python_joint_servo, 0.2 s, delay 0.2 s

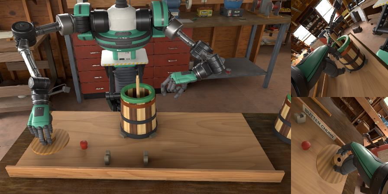R joints 96 62 -111 90 63 -37 43, 589 -329 843, 1 0 -100, 100 4 1, 36, tips 15 20 124, 24 71 125, 6 69 125, -10 40 62, -21 39 56. L joints 55 42 -33 77 111 -93 -74, 507 183 961, -5 -34 -94, 14 93 -34, 36, tips 15 -22 125, 23 -72 125, 6 -73 125, -10 -40 66, -21 -39 60. Torso joints 256. Base. Camera 1305 -15 1440, -85 9 -52, 11 99 -1
right.servo_j([1.667, 1.086, -1.941, 1.578, 1.096, -0.638, 0.748])
right.gripper.move(0.036)
right.move_thumb(0.015, 0.020, 0.124)
right.move_index(0.024, 0.071, 0.125)
right.move_middle(0.006, 0.069, 0.125)
right.move_ring(-0.010, 0.040, 0.062)
right.move_little(-0.021, 0.039, 0.056)
left.servo_j([0.952, 0.735, -0.584, 1.349, 1.933, -1.616, -1.299])
left.gripper.move(0.036)
left.move_thumb(0.015, -0.022, 0.125)
left.move_index(0.023, -0.072, 0.125)
left.move_middle(0.006, -0.073, 0.125)
left.move_ring(-0.010, -0.040, 0.066)
left.move_little(-0.021, -0.039, 0.060)
torso.move(0.256)
base.move(0.000, 0.000, 0.000)

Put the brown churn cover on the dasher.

right.servo_j([1.864, 1.148, -1.883, 1.796, 1.188, -0.877, 0.727])
right.gripper.move(0.021)
right.move_thumb(0.017, 0.046, 0.117)
right.move_index(0.023, 0.058, 0.122)
right.move_middle(0.005, 0.056, 0.121)
right.move_ring(-0.010, 0.040, 0.058)
right.move_little(-0.021, 0.039, 0.053)
left.servo_j([0.953, 0.737, -0.582, 1.353, 1.934, -1.616, -1.296])
left.move_thumb(0.014, -0.022, 0.125)
left.move_little(-0.021, -0.039, 0.059)
torso.move(0.255)
